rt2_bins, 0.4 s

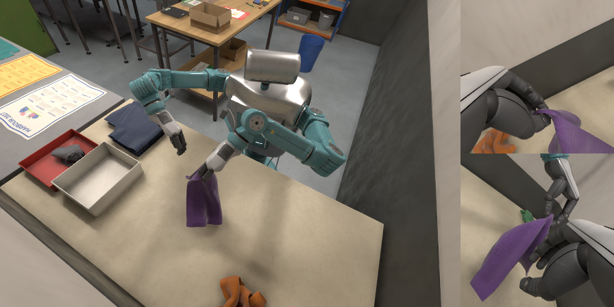R 597 -97 1088, 8 23 -97, 30 92 25, 25, tips 15 27 124, 21 67 125, 4 67 125. L 637 52 1110, 19 -33 -93, -98 -9 -17, 0, tips 17 -41 123, 23 -55 125, 5 -53 123. Base. Camera 923 282 1684, -55 -29 -79, -54 84 7

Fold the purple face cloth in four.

0 128 124 127 130 134 118 161 128 125 128 128 132 128 128 132 128 127 128 133 131 127 128 255 128 128 128 128 128 128 128 128 128 128 128 128
